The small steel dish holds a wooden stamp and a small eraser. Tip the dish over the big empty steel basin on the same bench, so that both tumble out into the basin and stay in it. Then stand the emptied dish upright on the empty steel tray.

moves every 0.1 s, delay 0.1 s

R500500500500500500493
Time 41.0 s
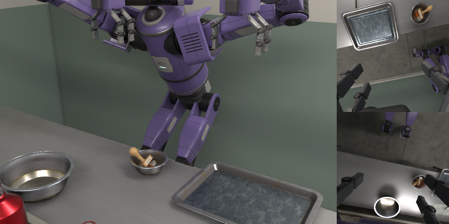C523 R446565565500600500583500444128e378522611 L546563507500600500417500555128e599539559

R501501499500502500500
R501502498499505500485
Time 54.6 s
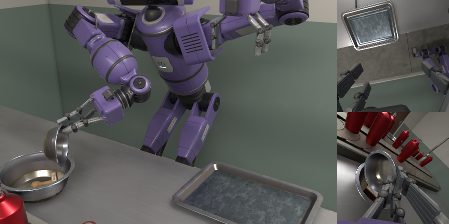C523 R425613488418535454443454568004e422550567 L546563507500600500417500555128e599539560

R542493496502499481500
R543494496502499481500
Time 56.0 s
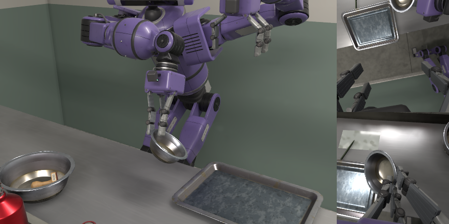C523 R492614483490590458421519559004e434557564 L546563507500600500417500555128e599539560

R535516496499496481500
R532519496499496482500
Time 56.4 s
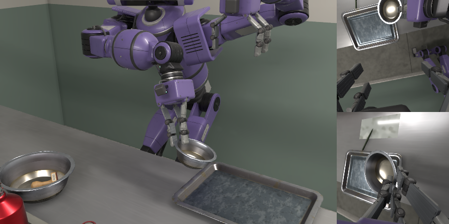C523 R508621482518589459427540555004e433568563 L546563507500600500417500555128e599539560

R528527497499496481500
R526532497499496483500
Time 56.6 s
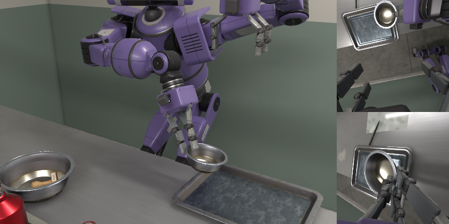C523 R514625481532586460432550553004e433575563 L546563507500600500417500555128e599539560

R523538497499497489500
R520540498499498495500
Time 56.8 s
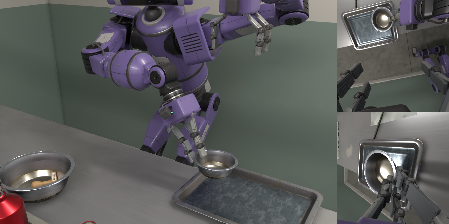C523 R520632480544581461437559551004e433583564 L546563507500600500417500555128e599539560

R512533500
R505523500
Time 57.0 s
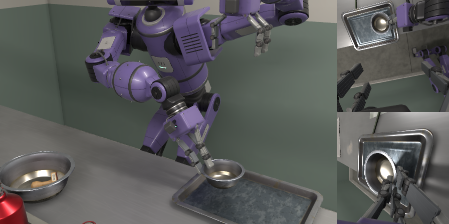C523 R525641480548579461439562550004e437590565 L546563507500600500417500555128e599539560

R501513500
R499507501
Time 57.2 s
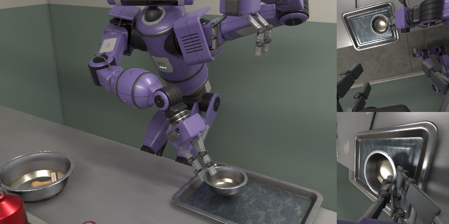C523 R526646480549578461439562549004e438593565 L546563507500600500417500555128e599539560

R499503500
R500501500
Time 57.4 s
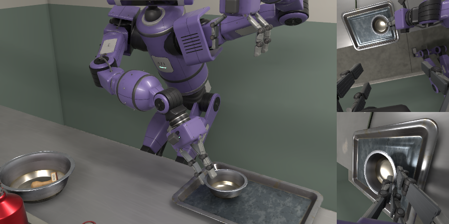C523 R526647480548578461439562549004e439593566 L546563507500600500417500555128e599539560

hold
hold
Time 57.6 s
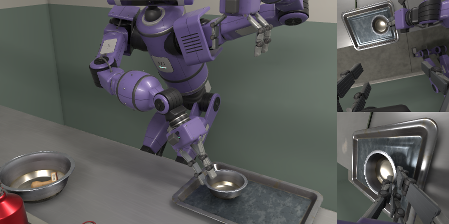C523 R526648480548578461439562549004e439593566 L546563507500600500417500555128e599539560

R500500500500500500520
hold
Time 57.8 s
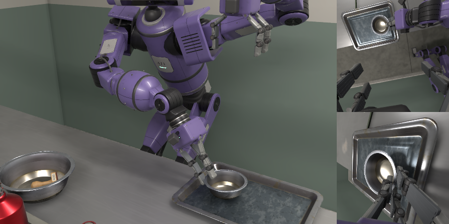C523 R526648480548578461439562549004e439593566 L546563507500600500417500555128e599539560

hold
hold
